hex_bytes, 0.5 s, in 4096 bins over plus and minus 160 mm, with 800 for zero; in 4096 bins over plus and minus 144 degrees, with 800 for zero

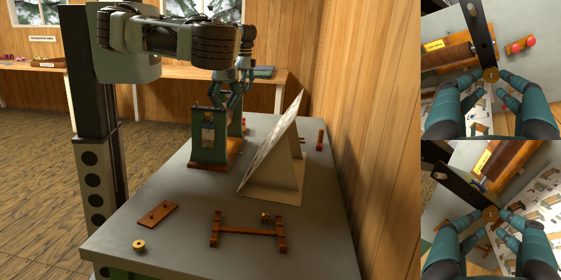R 49 239 951, 0 100 0, 92 0 40, 26, tips 19 -21 131, 19 21 131, -19 17 130, -19 -17 130. L 140 240 1247, -1 100 0, 53 0 85, 25, tips 18 21 132, 19 -20 132, -19 -19 131, -19 17 131. Base. Camera 481, 0 36 93, 100 -1 0

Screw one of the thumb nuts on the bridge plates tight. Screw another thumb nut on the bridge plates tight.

8357757F88037FC9FDF5580099C72F8005B66918006236B68009DD6B68287818037FF7FC9EDF36801655725800A3F687800A0569180060E691800800800
